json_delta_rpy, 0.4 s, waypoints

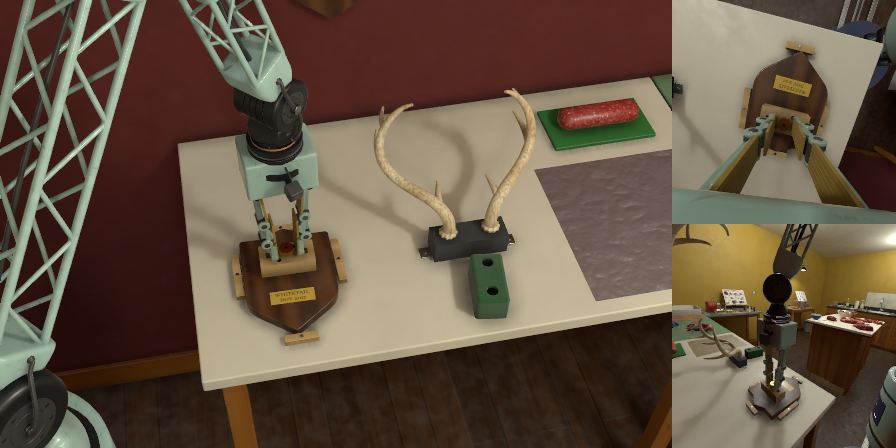R 534 259 83, 0 0 -100, -99 17 0, 34. Camera 188 -734 1312, 27 60 -75, 90 -43 -2

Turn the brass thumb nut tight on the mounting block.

{"arm": {"position": {"x": -0.1, "y": -0.1, "z": 0.1}, "rotation": {"roll": 0.0, "pitch": 0.0, "yaw": 38.1}}}
